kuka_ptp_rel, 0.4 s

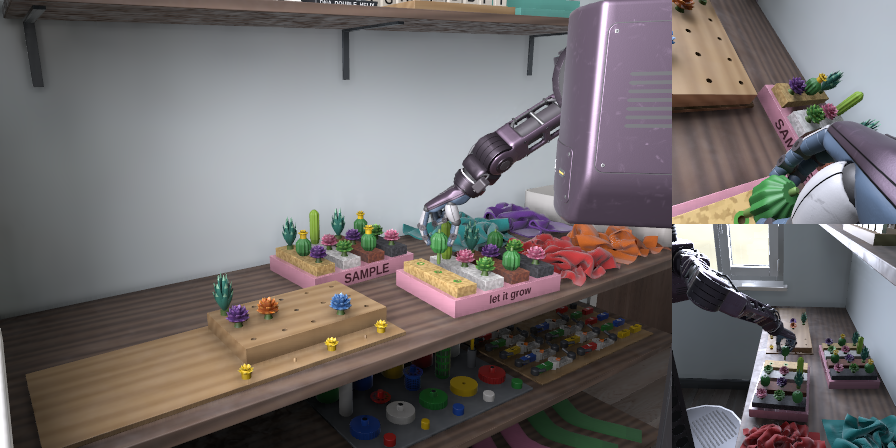R joints 78 111 -116 128 32 -31 59, 290 -408 906, 0 1 -100, 99 -17 0, 27, tips 12 18 104, 20 58 105, 5 58 105, -8 35 47, -18 35 43. Torso joints 712. Base. Camera 198 674 1227, 26 -93 -26, -96 -27 -2

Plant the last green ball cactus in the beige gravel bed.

PTP_REL {A1 0.00, A2 0.02, A3 -0.61, A4 -0.43, A5 -0.71, A6 0.64, A7 0.38}
GRIP(12.8)
